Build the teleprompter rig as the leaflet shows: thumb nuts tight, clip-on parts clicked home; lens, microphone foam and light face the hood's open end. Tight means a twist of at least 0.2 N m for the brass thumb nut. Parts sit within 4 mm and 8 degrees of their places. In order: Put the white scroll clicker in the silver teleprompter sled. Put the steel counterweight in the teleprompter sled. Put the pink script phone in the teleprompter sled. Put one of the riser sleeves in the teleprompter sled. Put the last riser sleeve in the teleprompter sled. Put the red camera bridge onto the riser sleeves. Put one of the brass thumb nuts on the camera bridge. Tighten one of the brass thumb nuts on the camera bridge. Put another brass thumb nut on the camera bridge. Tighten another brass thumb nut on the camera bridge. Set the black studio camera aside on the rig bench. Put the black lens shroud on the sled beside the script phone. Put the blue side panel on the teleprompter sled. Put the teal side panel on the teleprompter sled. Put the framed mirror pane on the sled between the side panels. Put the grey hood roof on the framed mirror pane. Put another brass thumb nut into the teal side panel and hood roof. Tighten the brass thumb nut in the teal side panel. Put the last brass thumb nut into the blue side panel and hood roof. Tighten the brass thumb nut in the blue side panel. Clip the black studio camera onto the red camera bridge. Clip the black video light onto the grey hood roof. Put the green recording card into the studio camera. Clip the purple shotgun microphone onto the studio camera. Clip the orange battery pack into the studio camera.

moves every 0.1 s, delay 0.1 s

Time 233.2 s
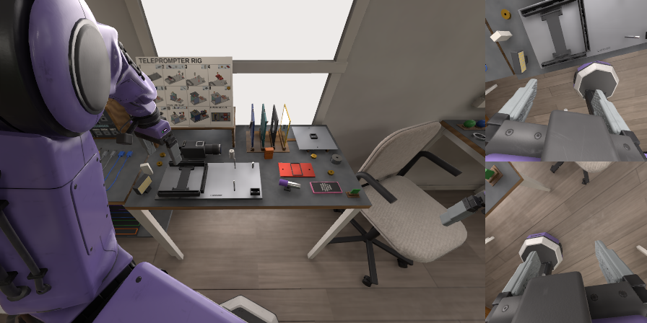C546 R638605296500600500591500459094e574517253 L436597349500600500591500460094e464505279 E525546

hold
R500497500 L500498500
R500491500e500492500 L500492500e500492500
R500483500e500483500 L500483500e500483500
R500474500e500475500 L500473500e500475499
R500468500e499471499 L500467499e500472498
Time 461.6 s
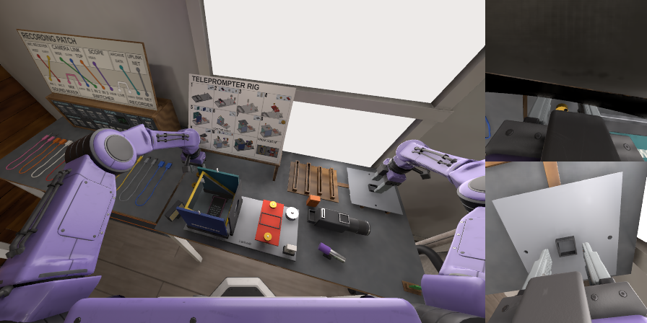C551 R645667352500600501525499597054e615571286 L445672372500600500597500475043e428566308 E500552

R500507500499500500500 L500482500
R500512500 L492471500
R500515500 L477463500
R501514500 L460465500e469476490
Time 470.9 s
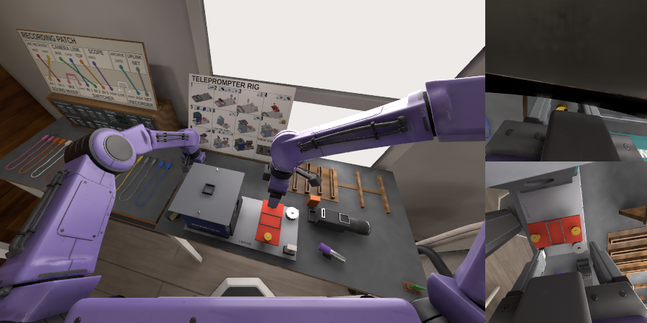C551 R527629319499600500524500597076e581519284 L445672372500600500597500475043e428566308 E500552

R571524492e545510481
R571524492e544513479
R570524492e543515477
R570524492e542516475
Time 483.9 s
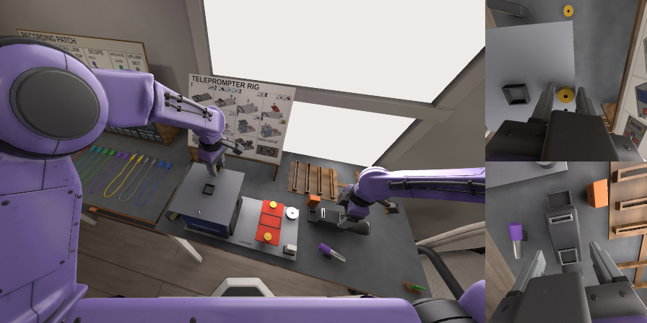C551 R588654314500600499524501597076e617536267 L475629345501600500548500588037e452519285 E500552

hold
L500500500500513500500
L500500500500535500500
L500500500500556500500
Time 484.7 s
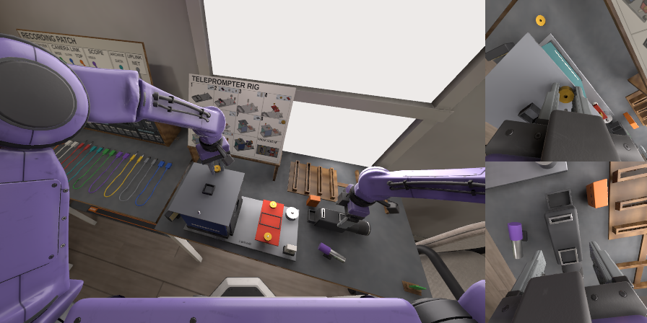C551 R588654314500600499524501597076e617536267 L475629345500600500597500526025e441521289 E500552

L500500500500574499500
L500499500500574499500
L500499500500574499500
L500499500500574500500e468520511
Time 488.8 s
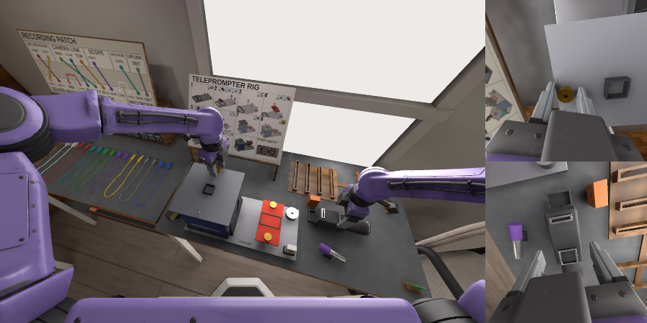C551 R588655314500600499524501597076e617536267 L475629345500600501459501409037e416538297 E500552

L499500500499426500500e523478492
L499500500500425500500
L499500500500425500500
L500499500500425500500e528480490
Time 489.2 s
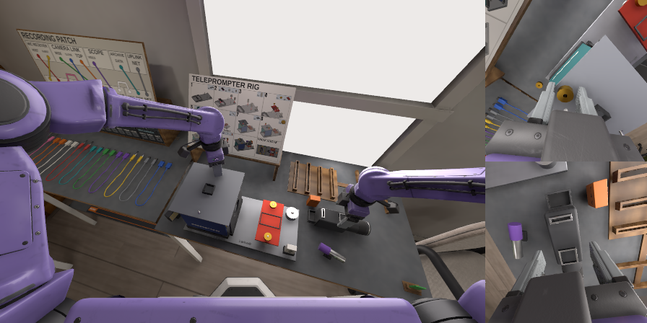C551 R588654314500600499524501597076e617536267 L475629344500600500539500408037e424530294 E500552

L500499500500426500500
L500499500499426500500
L499500500499426500500
L499500501499426500500
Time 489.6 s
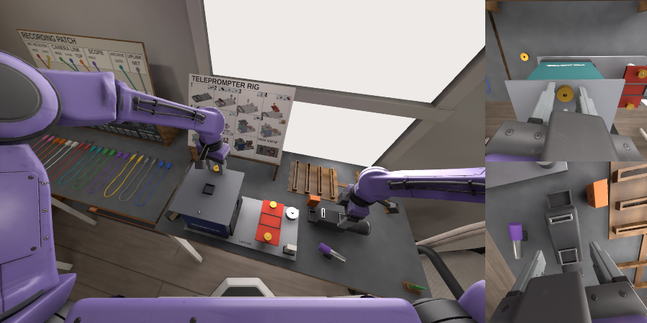C551 R588654314500600499524501597076e617536267 L475629344500600500595500468037e433524291 E500552

L499500501500426500500e532490489
L500500500500426500500
L500500500500426500500
L500500500500438500500
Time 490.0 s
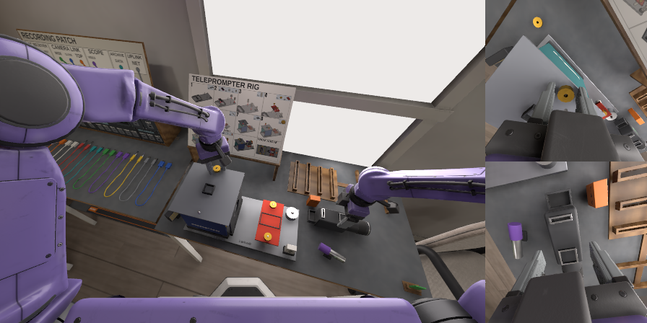C551 R588654314500600499524501597076e617536267 L475629345501600500588499548037e444520287 E500552

L500500500500460500500
hold
hold
L499500500500499500463
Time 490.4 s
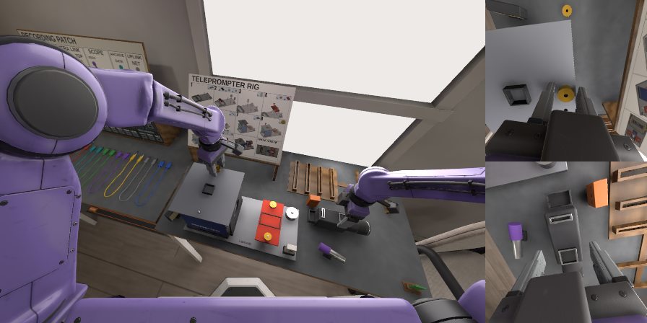C551 R588654314500600499524501597076e617536267 L475629345501600500549499587037e451519285 E500552

hold
hold
hold
L500499500500513500500
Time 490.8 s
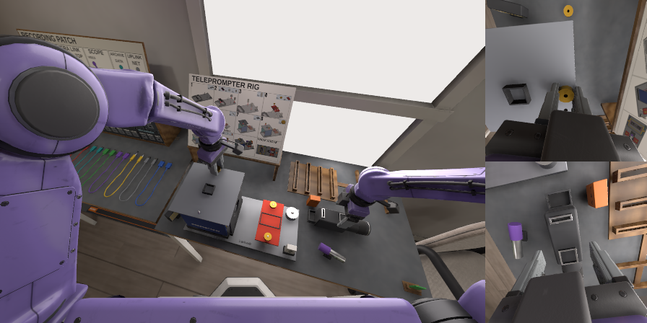C551 R588654314500600499524501597076e617536267 L475629345501600500548499588025e452519285 E500552

L500500500500535500500
L500500500500556500500e473504510
L500499500500568500500
L500499500500573500500
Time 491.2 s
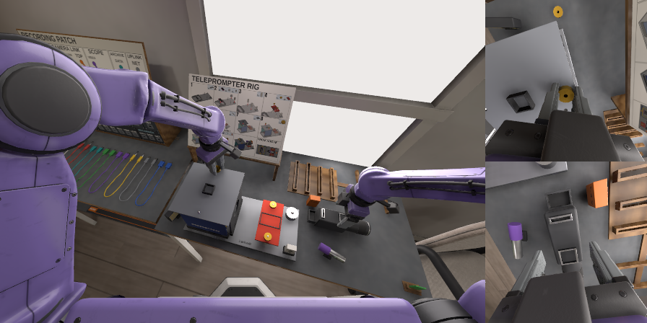C551 R588654314500600499524501597076e617536267 L475629345501600500572499570025e448520286 E500552

L500499500500574500500
L500499500500574500500e465513512
L500499500500574500500
L500499500500574499500
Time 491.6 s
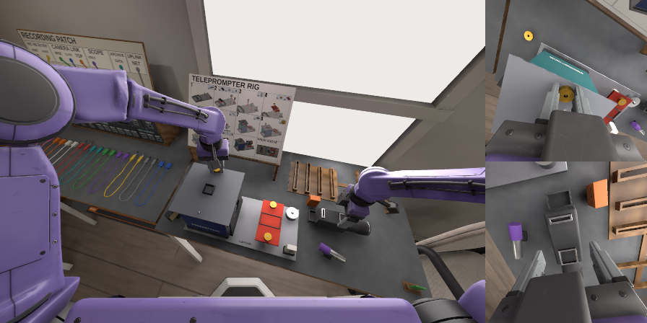C551 R588654314500600499524501597076e617536267 L475629345500600500600500495025e437522290 E500552

L500499500500574499500
L500499499500574499500e468520510
L500499499501574500500
L500499499500574500500
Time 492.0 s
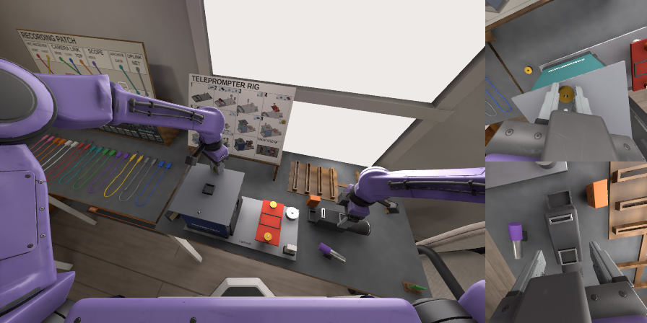C551 R588654314500600499524501597076e617536267 L475629345500600500564500423025e427528293 E500552

L500499500500575500500e474524509
L500499500500575500500
L500499500500575499500
L500499500500574499500e479525506
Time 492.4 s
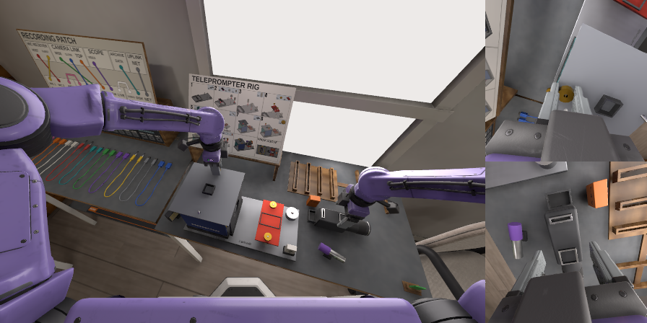C551 R588654313500600499524501597076e617536267 L475629345500600500485500401025e418536296 E500552

L500499500500574499500
L500499500501574499500
L500499500501574499500e485524504
L501499499501574499500
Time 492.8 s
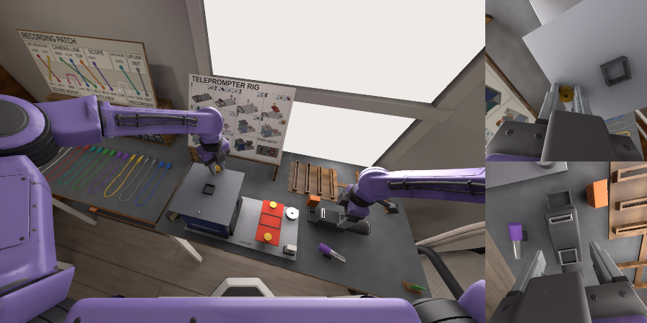C551 R588655314500600499524501597076e617536267 L475629345500600500417500444025e413543298 E500552

L501499499501575499500e487525503
L500499500501562499500
L500499500500540500500
hold
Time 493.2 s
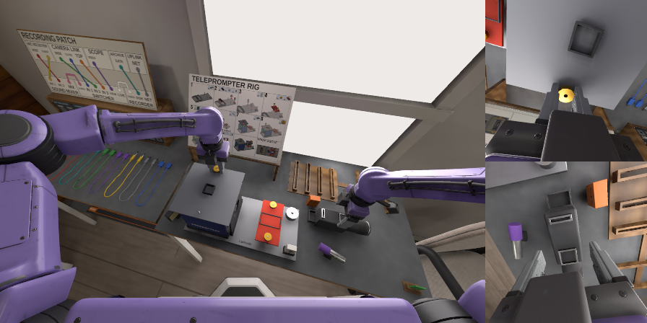C551 R588654314500600499524501597076e617536267 L475629345500600500402500522025e408551299 E500552

L501499499500506500500
hold
hold
L500499500500500500512
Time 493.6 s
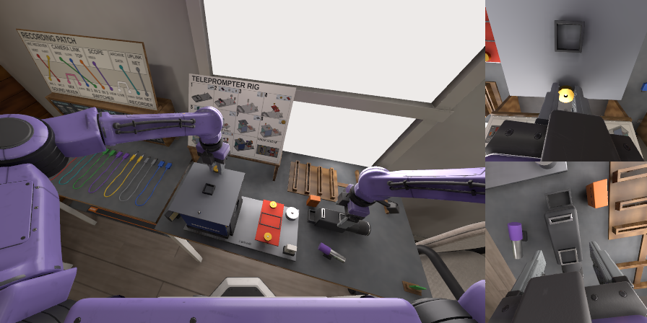C551 R588654314500600499524501597076e617536267 L475629345500600500407500537025e408552299 E500552

hold
L500499500
hold
L500500500500496500500
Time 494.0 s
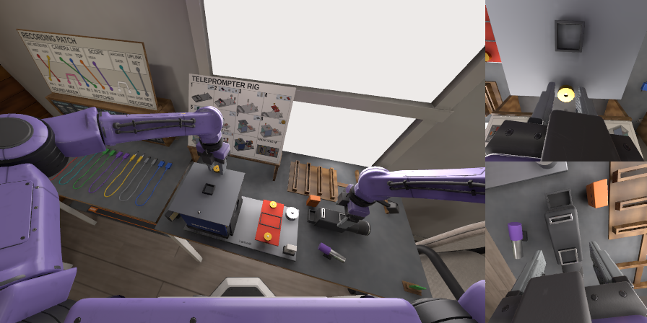C551 R588654314500600499524501597076e617536267 L475629345500600500407500537037e408552299 E500552

L500500500500477500500
L500500499500455500500e505487498
L500500499500437500500
L500500499499429500500e510480497
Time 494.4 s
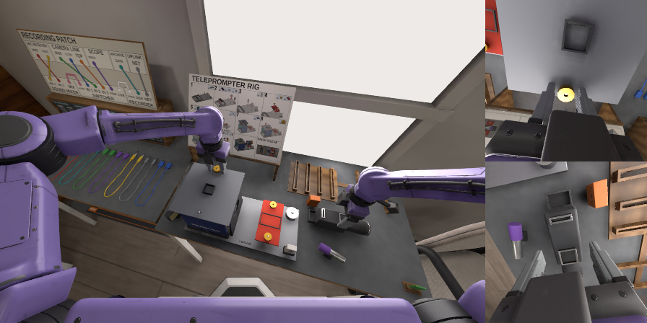C551 R588654314500600499524501597076e617536267 L475629345500600501402500519037e409550299 E500552

L499500500499426500500
L499500500499425500500e513478496
L499500500500425500500
L500499500500425500500
